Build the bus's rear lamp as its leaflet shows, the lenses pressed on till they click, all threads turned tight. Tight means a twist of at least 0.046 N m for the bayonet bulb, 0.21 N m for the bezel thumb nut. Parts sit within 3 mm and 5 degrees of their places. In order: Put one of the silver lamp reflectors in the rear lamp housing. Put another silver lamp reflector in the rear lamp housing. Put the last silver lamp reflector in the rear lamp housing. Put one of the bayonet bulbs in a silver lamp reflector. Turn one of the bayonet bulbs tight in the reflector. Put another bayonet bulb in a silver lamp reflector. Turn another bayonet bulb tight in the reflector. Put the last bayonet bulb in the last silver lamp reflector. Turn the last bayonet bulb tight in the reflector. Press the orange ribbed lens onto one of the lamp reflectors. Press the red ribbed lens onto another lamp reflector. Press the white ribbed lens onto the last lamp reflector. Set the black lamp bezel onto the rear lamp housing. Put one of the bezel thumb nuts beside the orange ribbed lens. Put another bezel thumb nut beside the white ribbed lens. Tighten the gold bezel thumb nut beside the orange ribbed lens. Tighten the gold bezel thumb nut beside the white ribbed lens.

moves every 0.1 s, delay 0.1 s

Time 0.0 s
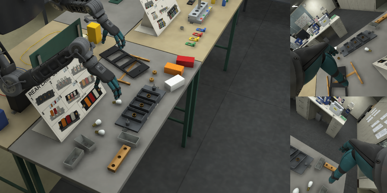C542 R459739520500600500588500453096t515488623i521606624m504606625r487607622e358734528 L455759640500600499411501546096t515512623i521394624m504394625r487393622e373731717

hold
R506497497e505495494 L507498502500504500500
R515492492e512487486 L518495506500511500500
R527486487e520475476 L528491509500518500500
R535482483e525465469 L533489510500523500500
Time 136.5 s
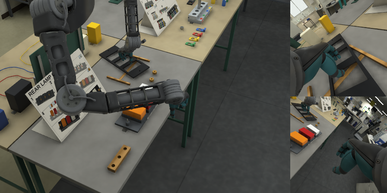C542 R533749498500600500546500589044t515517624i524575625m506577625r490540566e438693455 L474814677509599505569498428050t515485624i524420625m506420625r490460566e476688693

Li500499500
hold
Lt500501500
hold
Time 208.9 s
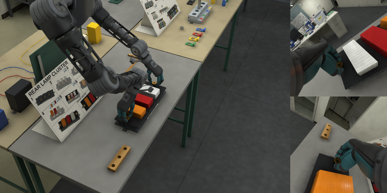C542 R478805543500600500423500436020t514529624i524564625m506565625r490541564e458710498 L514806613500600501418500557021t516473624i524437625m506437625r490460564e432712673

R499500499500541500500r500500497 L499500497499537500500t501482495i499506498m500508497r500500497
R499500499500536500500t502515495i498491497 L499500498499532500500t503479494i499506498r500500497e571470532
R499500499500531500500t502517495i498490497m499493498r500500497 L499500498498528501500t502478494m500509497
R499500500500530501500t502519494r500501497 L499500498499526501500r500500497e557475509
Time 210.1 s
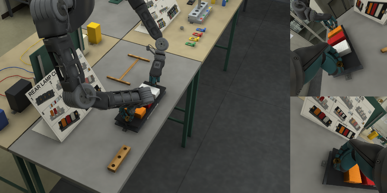C542 R478806543500600499440500580020t515529624i524563625m506563624r490543556e433714482 L514806614501600500543500590020t516472624i523437625m506437625r490458557e480698679

R500500501500557500500 L499500499500550500500r500499499
R500500500500557499500e443500494 L499500499500550500500
R500500500500556499500 L499500499501550500500
R500500500500554499500 L500500499501548500500t499480493
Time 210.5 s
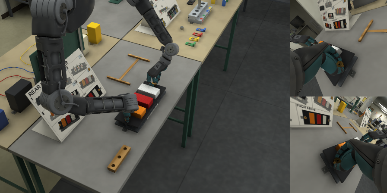C542 R478806543499600500516500599019t515529624i524563625m506563624r490543556e411714479 L514806614500600499591500542020t517472624i523437625m506438625r490457556e490700666

R500500500500544499500 L500500499501539500500
R500500500500532499500 L500500500501528500500e512498482
R501500500500517500500 L500500500501515500500
Lt498480494m500509496
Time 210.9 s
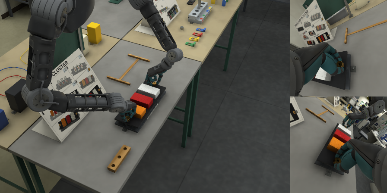C542 R478805543500600501559500580019t514529624i524563625m506563624r490543556e396715486 L514806614500600500600500502020t517472624i523437625m506437625r490457556e495700659

L500500499500501499500
hold
hold
R500498500t501514496i499492497m500495498 L500499499t499486496i500506498m500507497
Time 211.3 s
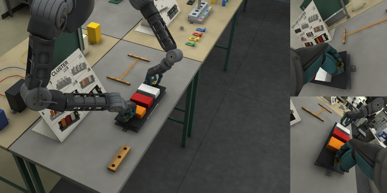C542 R478805543500600501560500580020t515529624i524563625m506563624r490543556e395715486 L514806614500600500600500501020t516472624i523437625m506437625r490457556e495700659

R500495500t500504499i500498499m500499499 Lt500496499i500502499m500502499
R500491500t500499500i500501500m500501500 L500496500t500501500i500499500m500499500
R501488500500498500500t500496500i500503500m500503500 L500492500500499500500t500503500i499496500m500497500
R500491500500488500500t500495500i499505500m500505500 L501490500500491500500t500504500i499494500m500493500r500500501
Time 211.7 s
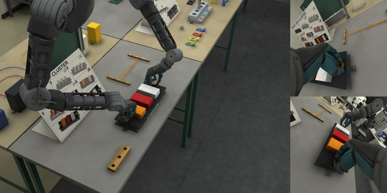C542 R478802543500600500559500581022t514528624i524564625m506565625r490543556e395714486 L514804614500600500600500501024t516475624i523435625m506436626r490457556e495699660

R500496501500475500500i500506500r500499503 L500491500500480500500t500505500i500494500m500492500r500502505
R500499500500460499500r500498506 L500495500500468501500t500502500m500495500r500501505
R500500500500450500500m500501501r500498507 L500498500500460501500r500501505
R500500499500445500500t501500500r500499506 L500500500500456500500m501500500r500501505e482497529
